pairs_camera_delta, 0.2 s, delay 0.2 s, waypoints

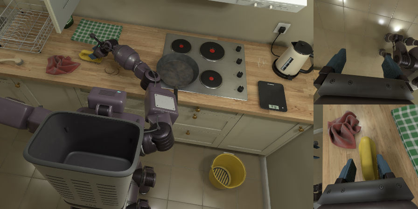R -410 -333 1496, -78 14 60, 25 -83 51, 56. L -745 151 1502, -6 52 85, 99 16 -2, 94. Camera 2134, 6 -51 -86

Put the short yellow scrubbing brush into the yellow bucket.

R: position x=-7 y=+8 z=+18 rotation rx=+0.0 ry=-0.8 rz=-1.0 | L: position x=+0 y=+0 z=+0
